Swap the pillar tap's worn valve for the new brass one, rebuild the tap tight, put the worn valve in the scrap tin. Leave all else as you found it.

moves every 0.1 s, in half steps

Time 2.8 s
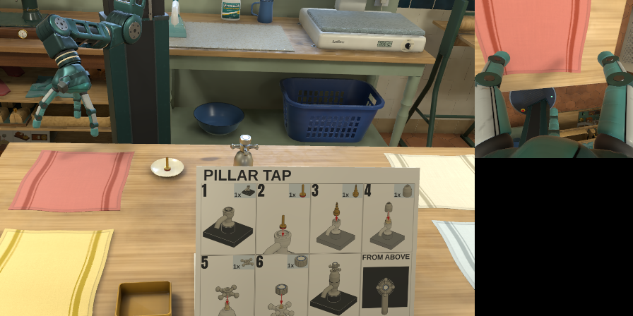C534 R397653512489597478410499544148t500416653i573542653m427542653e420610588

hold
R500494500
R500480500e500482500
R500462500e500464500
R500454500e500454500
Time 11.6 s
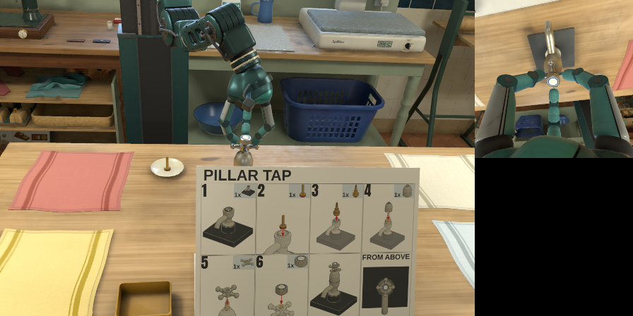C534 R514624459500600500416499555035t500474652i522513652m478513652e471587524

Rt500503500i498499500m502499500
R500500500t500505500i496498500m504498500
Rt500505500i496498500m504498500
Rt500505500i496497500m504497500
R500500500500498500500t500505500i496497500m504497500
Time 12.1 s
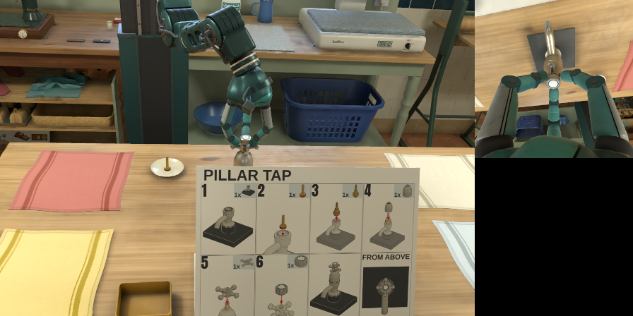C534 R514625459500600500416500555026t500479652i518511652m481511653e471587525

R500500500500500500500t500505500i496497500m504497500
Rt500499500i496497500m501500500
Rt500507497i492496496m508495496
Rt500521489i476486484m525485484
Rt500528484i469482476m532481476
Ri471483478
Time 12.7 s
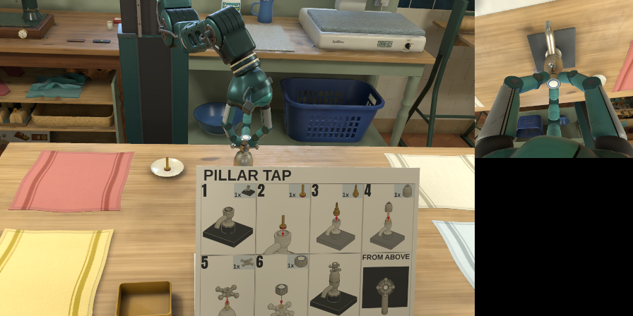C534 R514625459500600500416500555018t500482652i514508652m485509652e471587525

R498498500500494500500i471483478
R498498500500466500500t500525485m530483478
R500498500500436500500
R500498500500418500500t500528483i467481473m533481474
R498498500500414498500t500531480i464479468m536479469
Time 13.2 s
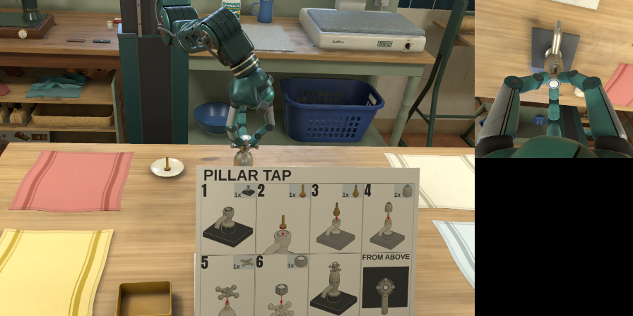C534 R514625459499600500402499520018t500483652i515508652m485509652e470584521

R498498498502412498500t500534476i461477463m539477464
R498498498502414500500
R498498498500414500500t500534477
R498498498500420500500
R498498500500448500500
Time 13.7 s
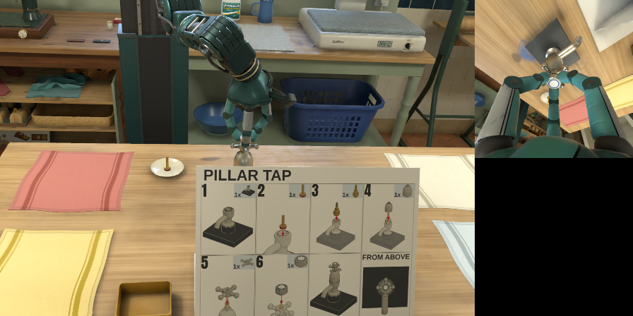C534 R514625459500600500415500447017t500483652i515508652m485508652e473573510

R500498500502480500500
Rt500531479i463478467m536479468
R498498500500500500500t500526484i468481475m531482476
Rt500524486i471482477m529483478
Ri470482477
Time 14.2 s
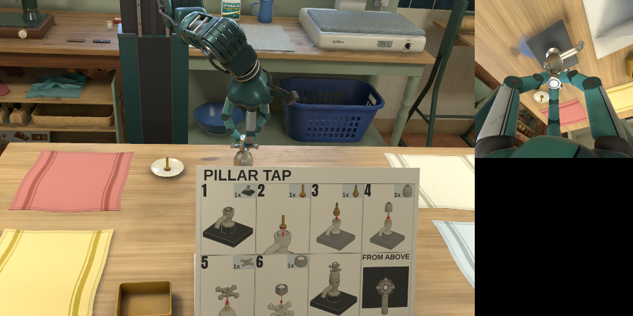C534 R514625459500600500420500440018t500483652i515508652m485509652e474571509

Rt500519490i477486484m523486485
Rt500507497i491495496m508495496
R498498498500498500500t500499500i501500500m499500500
R498498498500496500500
Rt500499500i501501500m499501500
R500500500t500499499i502501499m499501499
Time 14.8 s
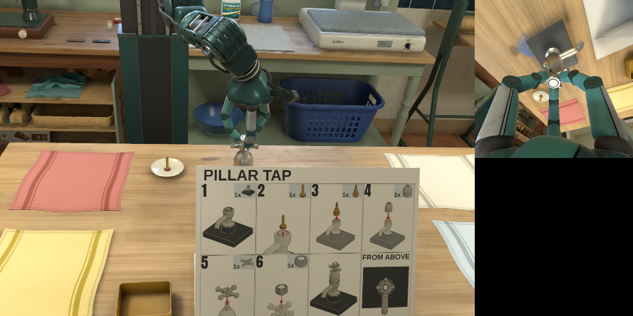C534 R514625459500600500421500438023t500479653i517510652m483510652e474570509

Rt500498499i502501499m498501499
Ri502501500
R500500500500506500500m499501500
R500500500500540500500i502501500
R500502500500576502500t500499501m499501501
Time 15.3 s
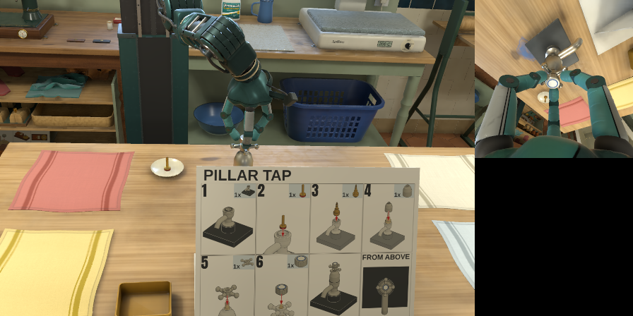C534 R514625459500600500411500454027t500478652i519511652m481511652e473573510

R498500502500596500500i502501501
R500500502500600500500i501501501
R500500502500602500500
R502500502500600500500
R500500502498600500500m499500500
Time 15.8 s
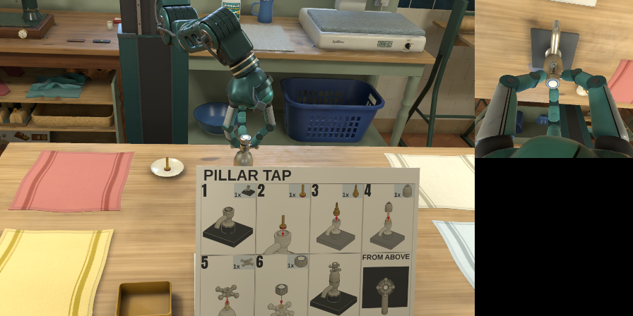C534 R514625459500600501405500532030t500477653i520512653m480511652e470585522

R500500500498594500500t500503500i497498500m502499500
R502500500498562500500t500505500i495497500m504498500
R502500500500526500500t500505500
R500500502500506500500t500505500i495497500m501500500
R500500500500494500500t500503499i496498498m504498498
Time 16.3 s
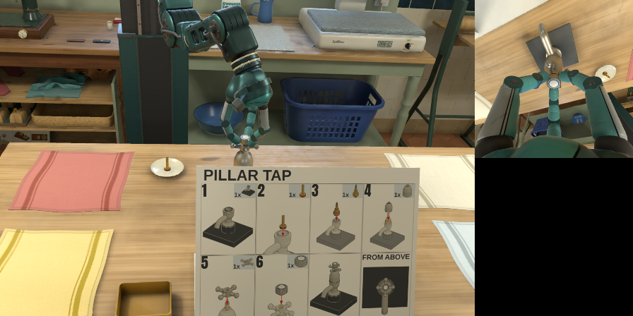C534 R514625459500600500430500571023t500481653i516509653m482511653e472588526

R500502500500456500500t500507496i490494494m510494494
R498502500500414500500t500510494i487492492m515491492
R498500500500390500500t500511494i487492492
R500498500502386500500t500512494i486492492m515491492
R498498500502386500500t500514493i484491491m516490491
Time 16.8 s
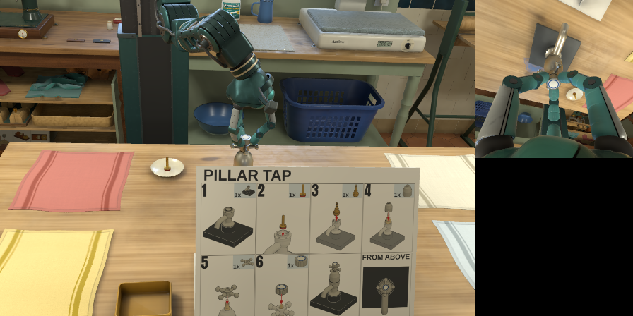C534 R514625459499600500400499509019t500482652i515508652m484509651e470583519

R498498500502386500500m517490490
R498498500500386500500
R498498500502394500500t500511495i488493493m513492493
R498498500502430500500t500504498i496497498m504497498
R498498500502478500500t500499500i501500500m499500500
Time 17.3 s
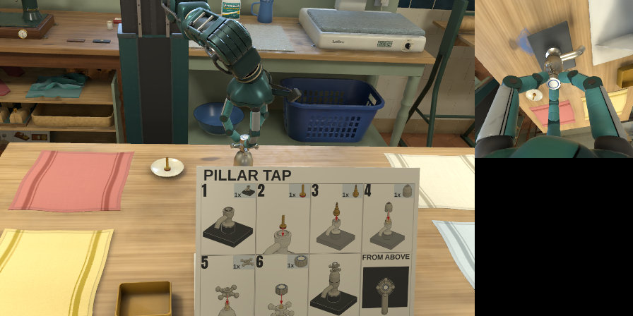C534 R514625459500600500432500426020t500481652i515509652m483510652e475567507

R498498500500538500500t500499500m499501500
R496498500500586500500t500498500i501501500m499501500
R498500502500608500500i502501500m499501500
R500500500500614500500t500499500
R500500500500614500500
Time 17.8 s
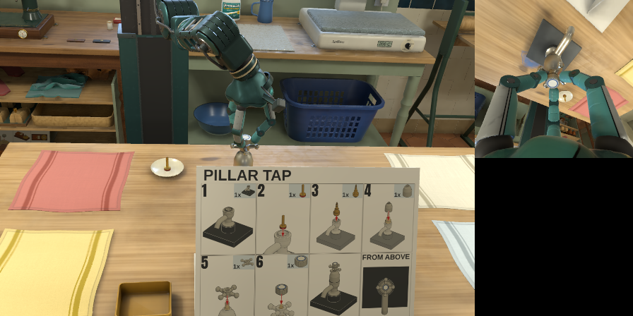C534 R514625459500600501400500497026t500478652i517510652m481511652e471580516

R500500502498614500500
R502500502498612500500
R502500502500604500500t500502500i499499500m501499500
R502500502500568500500t500504500i497498500m503498500
R502500500498530500500t500504500
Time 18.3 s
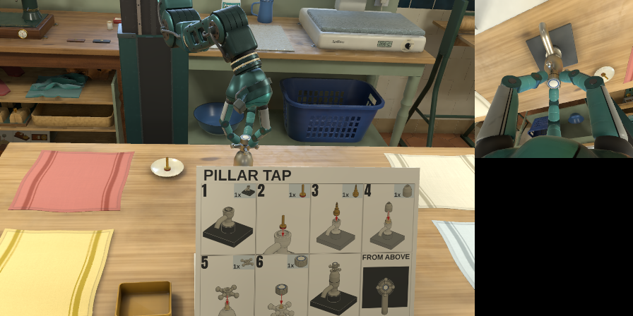C534 R514625459500600500429500570023t500480652i517510652m482510652e471588526

Rt500505500i497498500m503498500
R500502500500494500500t500503499i496498498m504498498
R498502500500456500500t500508496i489494494m512493494
R498502500502414502500t500513492i482490489m518490489
R498500500500392500500t500514493m518490490
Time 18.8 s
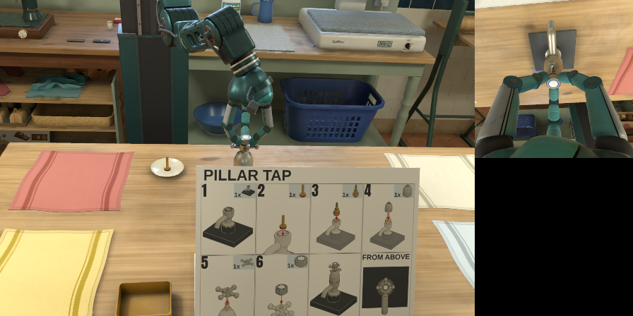C534 R514625459499600500408499539019t500482652i515508651m484509651e471587524

R500500500500386500500t500514493
R498500500502384500500m516491491
R498498500502384500500
R498498498502386498500
R498498500502394500500t500510495i488493493m512493493
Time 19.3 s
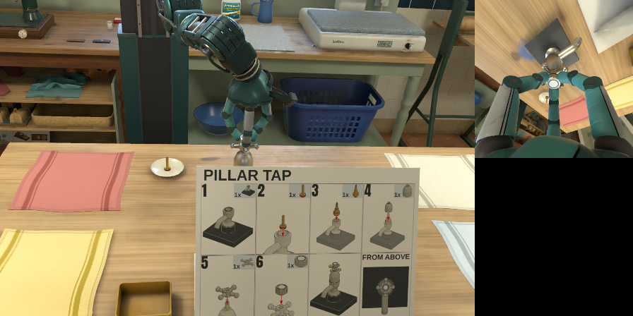C534 R514625459500600499414499450019t500482652i515508651m484509651e473574511

R498498500502430500500t500504498i496498498m504498498
R498498500502478500500t500499500i501500500m499500500
R498498500500538500500t500499500
R498500500500586502500t500498500i501501500m499501500
R498500500500608500500i501501500m499501500
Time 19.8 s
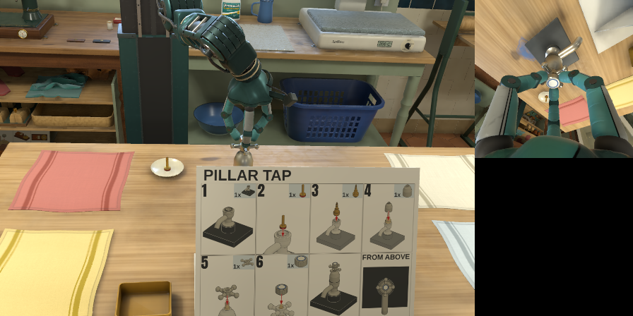C534 R514625459499600500409500458024t500479652i516509651m483510651e473573510

R500500500500614500500
R500500502500614500500
R502500502500612500500
R500500502498612500500
R500500502498606500500t500502501i499500501m501500501
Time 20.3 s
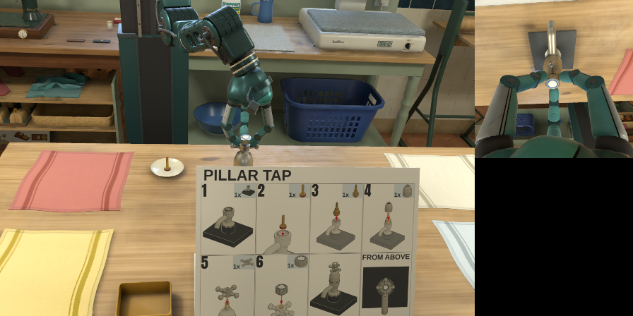C534 R513625459500600500416500554025t500478652i517510652m481511652e471586523

R502500502498570498500t500504501i497499501m499501501
R502500500500528500500
R500502500500506500500t500501500i499500500m501500500
R500502500500494500500t500505497i494497497m507496497
R500502502500456500500t500507496i492495495m510494496
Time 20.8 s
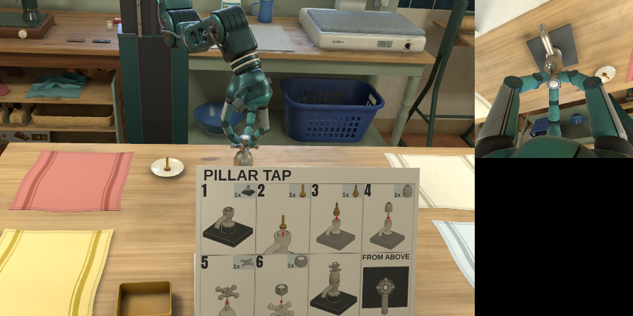C534 R514625459500600500427500568021t500481652i515509652m482510652e471588527

R500500502500414502500t500507496i491495495
R498500500500392500500t500509496i490494494m510494495
R498500500502386500500t500510495i488493493m511494494
R498498500502386500500t500512494i487492492m513493493
R498498500502386500500t500513494i485491491m514492492
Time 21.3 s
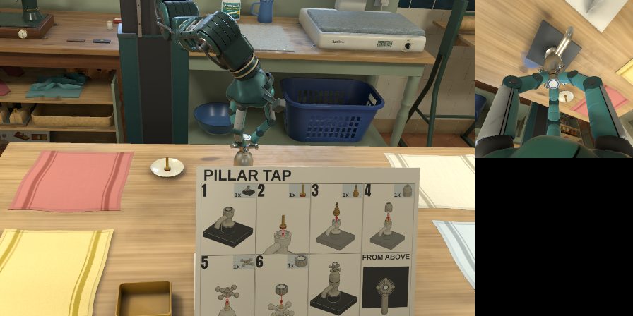C534 R514625459499600500402499479019t500482652i515508651m484509651e471580516

R498498500502386500500t500514493i483490490m516491491
R498498500502392498500i484490490
R498498500502432498500i484490490
R498498500500474500500i484490490
Rt500512495i487491493m513492494
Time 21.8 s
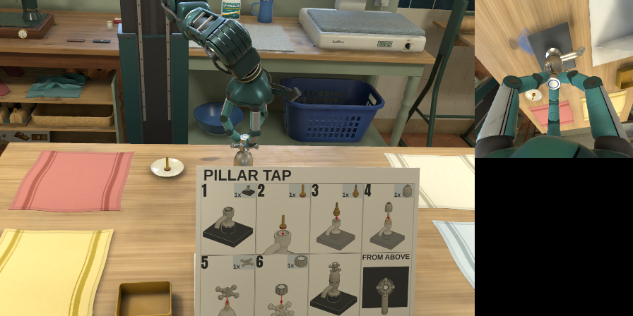C534 R514625459500600500432500426019t500482652i514508651m484509651e475567507

Rt500510496i490493494m510494495
R498498500t500507497i492494496m508495496
R498498500500498500500t500503499i497498499m503498499
R496498500500504500500t500500499i500500499m499500500
R496500500500544500500t500499500i501500500
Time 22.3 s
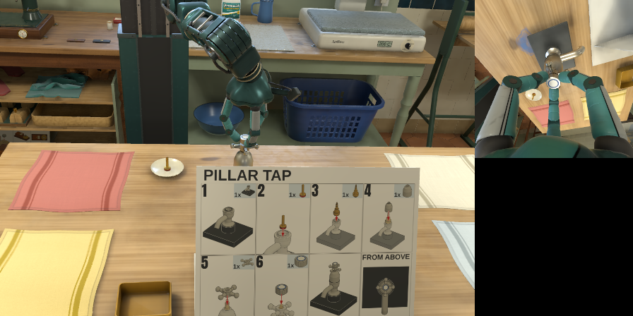C534 R514625459500600500430500429022t500480652i516509652m483510652e475567507

R498500500500586502500t500499499i501501499m498501499
R498500502500608500500t500499500
R500500502500612500500
R500500502500614500500t500500499
R500500500500614500500
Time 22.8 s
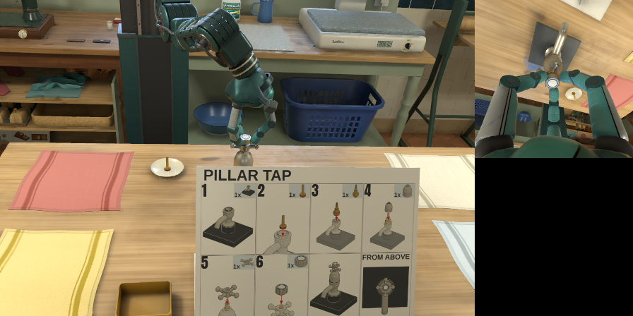C534 R513625459499600501400499507025t500478652i517510651m482511651e470583519

R500500502498612500500
R502500502498604500500t500498501i500500502m500500502
R502500502498568498500i499499501m501499501
R502500500500530500500i498499501m502499501
Ri496498500m504498500
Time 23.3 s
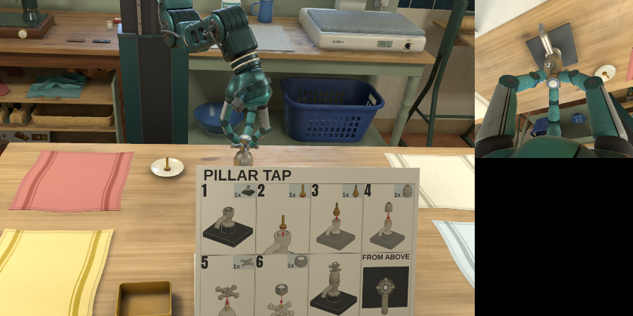C534 R514625459500600500430500572025t500476652i516509652m482510652e471588527

R500500500500494500500m504498500
R500502500500456500500t500503499i497498498m503498498
R500502500500414500500t500509496i490494494m510494494
R500500498500390500500t500514494i483490490m516491490
R502498498500386498500t500514494i482490489m517490490
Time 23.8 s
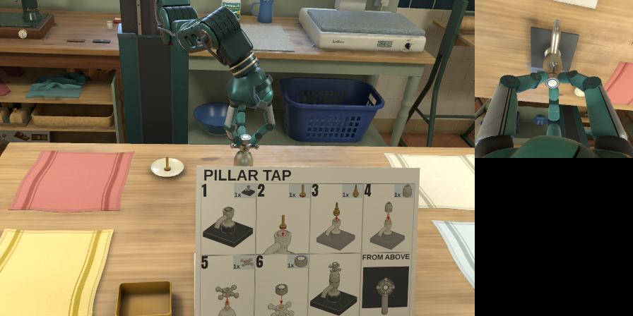C534 R513625459499600500402499519019t500480651i514508651m485508651e470585522

R502498498502386498500m516491491
R502498500502386500500
R502498500500386500500
R502498500500394498500t500509496i487493493m512493494
R502498502502430498500t500503499i495497498m504498498
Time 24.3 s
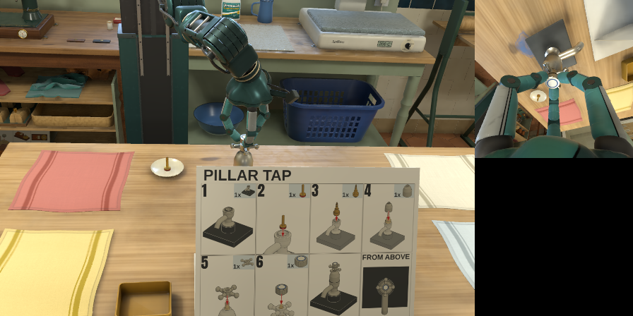C534 R514625459500600499424500435019t500480651i514508651m486508651e474570508

R500498502502478500500t500499500i501500500m499500500
R500498502500538502500t500498500m499501500
R500498502500586502500i501501500
R500500502500610500500
R500500502500614498500i500500499
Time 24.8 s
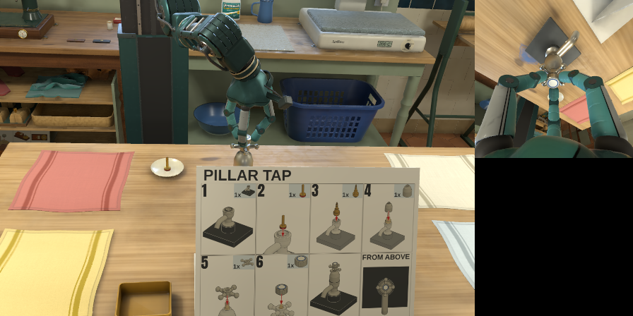C534 R514625459500600501403500477024t500478651i516509652m483510652e472576513

R500500502498612500500t500501500
R500500502498612500500t500502500
R502500500500614500500m501500499
R502500500500606500500t500500501i500500501m498501501
R502500500498568500500t500498501i498499501
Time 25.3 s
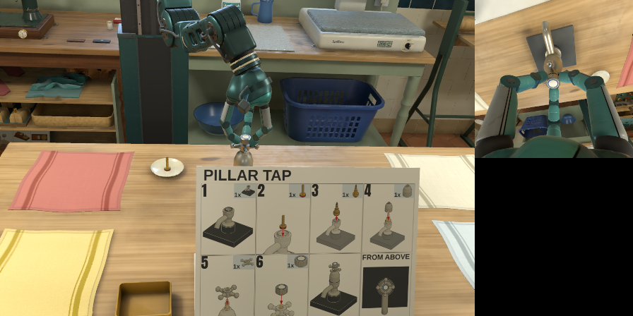C534 R514625459500600501426500567024t500479652i516509652m482510652e471588525

R500500500498530500500
Rt500502499i498499499m503499499
R500502502500494500500t500509497i491495495m510494495
R500502502500456500500t500514494i485491491m517490491
R500500500500414500500t500514494i484490490m518490490
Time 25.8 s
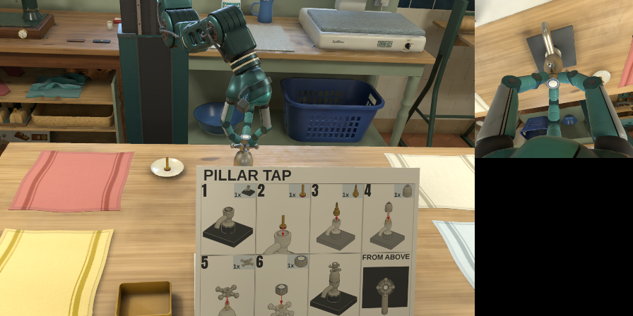C534 R514625459500600500422500563020t500481651i514508651m484509651e471588526

R500500500502390500500t500510495i487492492m513492493
R500500500502386500500t500512495i485491491m515492492
R500500500500386500500t500512494m516491491
R498500500500386500500
R498500500502386500500
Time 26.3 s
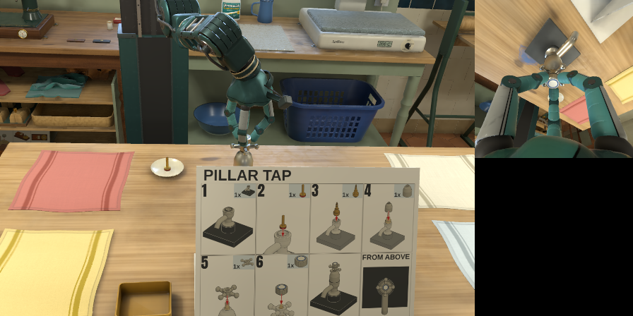C534 R514625459499600499409499459019t500481651i514508651m485509651e472577514

R498500500502394500500t500509496i488493494m512493494
R498498502502430498500t500503499i496498498m504498498
R498498502502478500500t500499500i501500500m499500500
R498500500500540500500m499501500
R498500500500586502500t500498500i501500500m499501500
